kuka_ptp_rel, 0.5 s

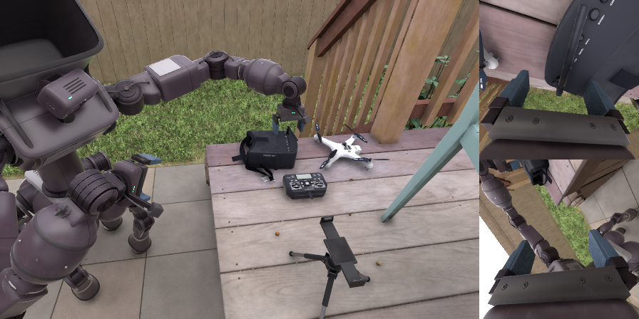R joints 102 48 -20 114 -74 80 -107, 665 -7 984, -22 83 -52, 0 -53 -85, 93. L joints 108 103 -60 76 99 -89 -37, 761 592 866, 0 0 -100, -65 -76 0, 94. Torso joints 12. Camera 1159 -308 1483, -44 64 -63, 81 59 2

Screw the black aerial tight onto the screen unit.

R: PTP_REL {A1 0.07, A2 -0.04, A3 -0.04, A4 0.04, A5 -0.03, A6 -0.01, A7 0.08}
L: PTP_REL {A1 2.20, A2 -4.15, A3 1.57, A4 0.14, A5 -2.69, A6 -2.63, A7 4.27}
